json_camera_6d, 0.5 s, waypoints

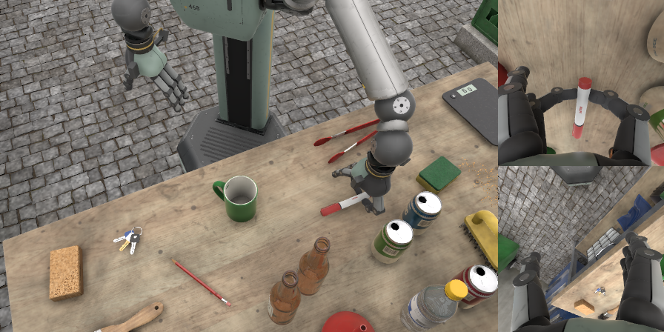R -238 -184 992, 0 55 83, 94 29 -19, 126, tips 0 -75 145, 23 74 147, 0 74 147, -23 74 147. L 275 77 975, -1 50 87, 41 80 -45, 12, tips 0 19 128, 23 -82 143, 0 -11 130, -23 -82 143. Camera 880, 0 -55 -83
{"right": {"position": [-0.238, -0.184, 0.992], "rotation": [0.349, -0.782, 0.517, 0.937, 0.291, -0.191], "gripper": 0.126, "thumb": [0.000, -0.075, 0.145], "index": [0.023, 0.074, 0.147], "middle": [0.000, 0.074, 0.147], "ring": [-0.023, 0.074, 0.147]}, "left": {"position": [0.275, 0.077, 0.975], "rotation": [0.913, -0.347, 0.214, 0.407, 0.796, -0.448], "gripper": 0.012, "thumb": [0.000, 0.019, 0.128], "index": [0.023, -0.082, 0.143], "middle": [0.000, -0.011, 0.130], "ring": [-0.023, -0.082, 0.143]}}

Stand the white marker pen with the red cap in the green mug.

{"right": {"position": [-0.238, -0.184, 0.992], "rotation": [0.349, -0.782, 0.517, 0.937, 0.291, -0.192], "gripper": 0.126, "thumb": [0.000, -0.075, 0.145], "index": [0.023, 0.074, 0.147], "middle": [0.000, 0.074, 0.147], "ring": [-0.023, 0.074, 0.147]}, "left": {"position": [0.278, 0.077, 0.922], "rotation": [0.986, -0.152, -0.071, 0.085, 0.818, -0.569], "gripper": 0.000, "thumb": [0.000, 0.014, 0.126], "index": [0.023, -0.078, 0.145], "middle": [0.000, -0.002, 0.125], "ring": [-0.023, -0.078, 0.145]}}
